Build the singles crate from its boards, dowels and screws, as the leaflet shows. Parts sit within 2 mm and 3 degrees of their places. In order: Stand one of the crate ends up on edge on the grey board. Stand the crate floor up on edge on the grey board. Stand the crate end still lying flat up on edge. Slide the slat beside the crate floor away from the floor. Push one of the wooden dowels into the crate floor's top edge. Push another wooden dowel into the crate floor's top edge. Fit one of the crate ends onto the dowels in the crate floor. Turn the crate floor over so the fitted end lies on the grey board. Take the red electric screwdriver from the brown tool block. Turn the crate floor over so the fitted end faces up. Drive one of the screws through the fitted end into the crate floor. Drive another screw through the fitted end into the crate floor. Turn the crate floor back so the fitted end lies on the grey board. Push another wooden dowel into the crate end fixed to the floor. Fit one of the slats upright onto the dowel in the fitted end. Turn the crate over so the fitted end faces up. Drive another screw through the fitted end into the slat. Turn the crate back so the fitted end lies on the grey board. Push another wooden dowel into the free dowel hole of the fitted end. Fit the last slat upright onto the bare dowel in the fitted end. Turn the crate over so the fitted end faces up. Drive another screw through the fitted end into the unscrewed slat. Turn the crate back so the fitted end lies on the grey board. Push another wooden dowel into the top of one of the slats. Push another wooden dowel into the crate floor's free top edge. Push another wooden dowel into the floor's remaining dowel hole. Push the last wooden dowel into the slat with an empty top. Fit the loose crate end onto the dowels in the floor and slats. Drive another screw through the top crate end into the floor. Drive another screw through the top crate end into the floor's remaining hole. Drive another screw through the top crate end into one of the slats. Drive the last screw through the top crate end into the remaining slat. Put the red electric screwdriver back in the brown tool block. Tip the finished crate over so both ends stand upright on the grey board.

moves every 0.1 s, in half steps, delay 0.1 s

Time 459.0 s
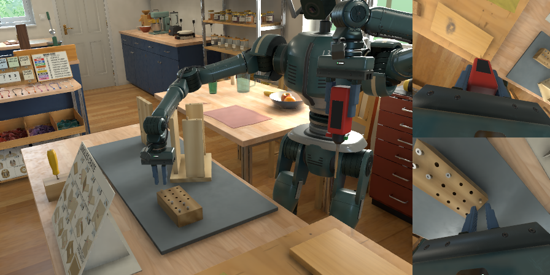C522 R450659543501600500401501513019e478582609 L571571451493599488428504569042e646536472

R501524492
R499528494
R499526496
R500520498
R502510500
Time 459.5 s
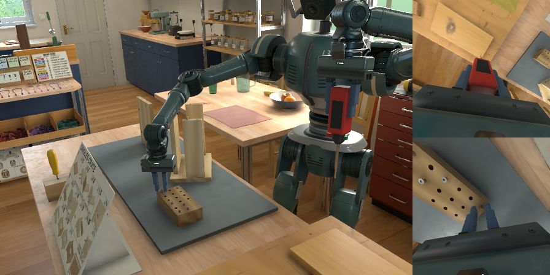C522 R450665541501600500401501513019e479585606 L571571451493599488428504569042e646536472

hold
hold
R498500500500500500481
hold
hold
hold
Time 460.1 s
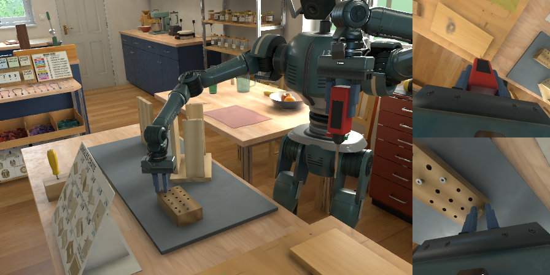C522 R449666542501600501401501513019e479586605 L571571451493599488428504569042e646536472

hold
hold
hold
hold
hold
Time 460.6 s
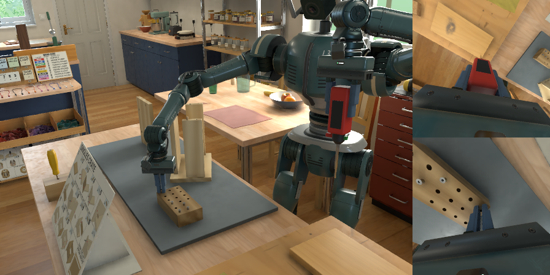C522 R449666542501600500401501513006e479586605 L571571451493599488428504569042e646536472

hold
R500490500
R500478500
R500468502
R501462506
R499454520e490470530
R497448537
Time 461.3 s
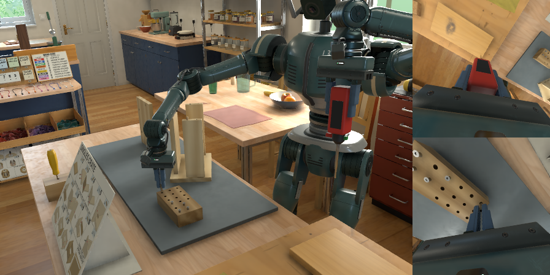C522 R449659542500600500401500513006e477581609 L571571451493599488428504569042e646536472

R495438557498500498500
R493430569
R491422574
R491418570
R489416568
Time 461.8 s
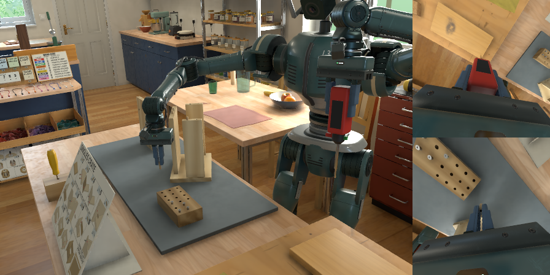C522 R448641558501600499401501513006e476572629 L571571451493599488428504569042e646536472

R489416568
R491416568500500498500
R495416567
R499420571500500500500
R506424576
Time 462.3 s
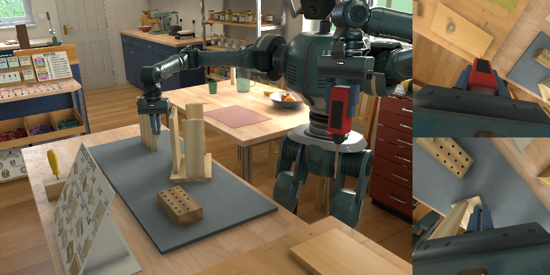C522 R446621575501600498401501513006e479567643 L571571451493599488428504569042e646536472

R515434583
R523444586
R534458590
R540468594
R547482597502500500500
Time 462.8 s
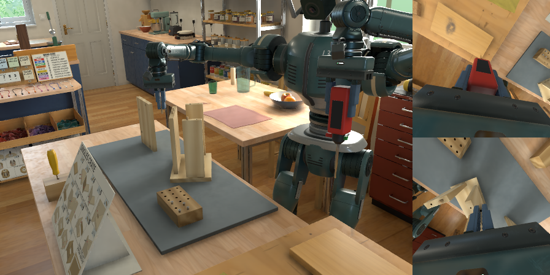C522 R452603599501600498401501513006e491565665 L571571451493599488428504569042e646536472

R551492594
R553500594e574518571 Le500500500
R555506594502500500500e579520568
R556514590e587514563
R556516586e595494560
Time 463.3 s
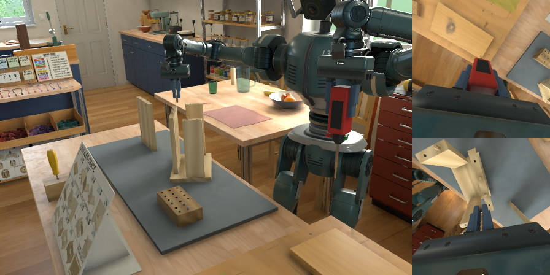C522 R465602622500600499401500512006e507568681 L571571451493599488428504569042e646536472

R547514570e587480547
R535510554e569476531 Le500496502
R518506528e539486517
R505502509e513494504
hold
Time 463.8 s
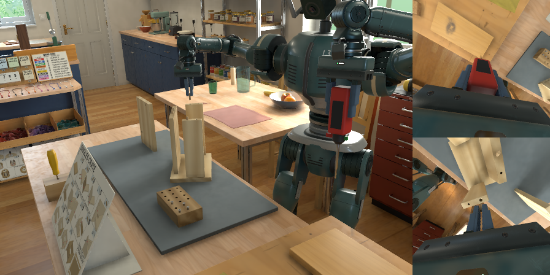C522 R475605638500600499401500512006e526565692 L571571451493599488428504569042e646536472

hold
R498506498
R498516496
R497518494
R499516494
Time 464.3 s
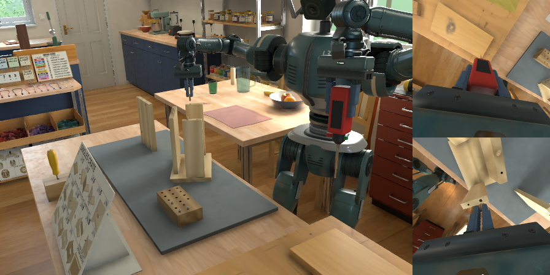C522 R475607638500600499401500513006e526565691 L571571451493599488428504569042e646536472

R500514498
R500514500
R500512502
R500510502
hold
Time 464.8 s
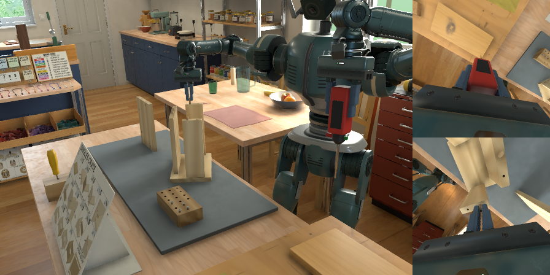C522 R475610636500600499401500512006e526564691 L571571451493599488428504569042e646536472

hold
R500506502
hold
R500504502500500500510
R500502502500500500509
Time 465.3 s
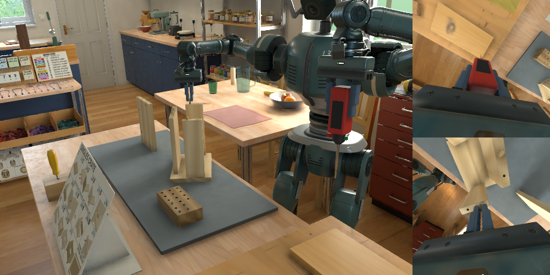C522 R475611637500600499401500513006e526564691 L571571451493599488428504569042e646536472

R500496502
R500480498
R499470496
R500478498
hold
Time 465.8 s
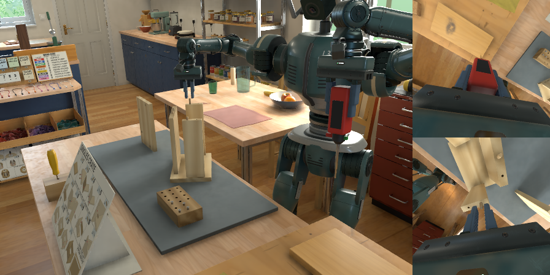C522 R475607636500600499401500513015e525564691 L571571451493599488428504569042e646536472

R500498500
R500500500500500500485
R500500500
hold
hold
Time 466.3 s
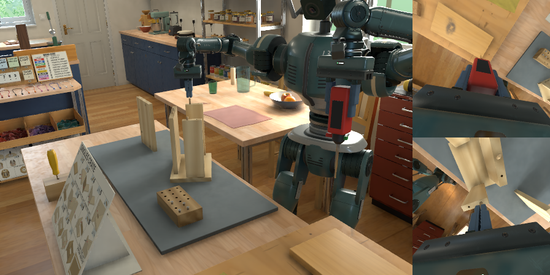C522 R475607636500600499401500513000e525564691 L571571451493599488428504569042e646536472

hold
R500512500
R500522500e502506502
R500528502
R500532502
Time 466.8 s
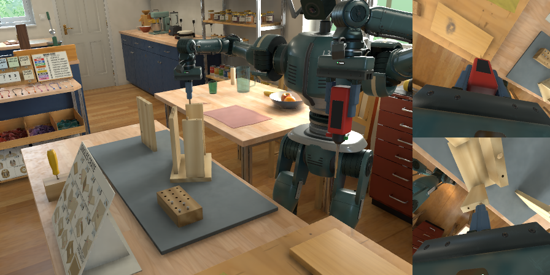C522 R475609636499600499401500513000e525564691 L571571451493599488428504569042e646536472

R500536502
R500538502
R500534502
R500528502
R500518502
